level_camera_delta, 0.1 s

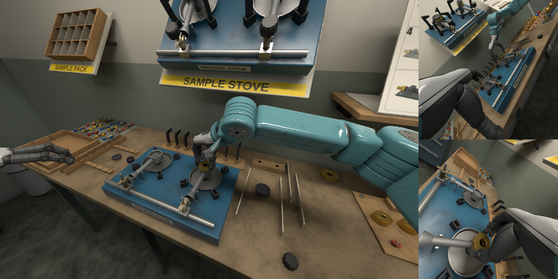R -16 311 346, 0 100 5, -62 -4 79, 44, tips 15 15 125, 21 73 125, 4 74 125. L -384 252 198, 19 96 18, -72 26 -65, 96, tips 16 36 106, 21 -130 107, 4 -130 108. Base. Head 0 33. Camera 438, 0 54 84, 100 0 0

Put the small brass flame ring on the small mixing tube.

R515489498503501501507t500495500i500507500m500506500 L500500500t499500501i500500500m500500500 B500500500 E499500
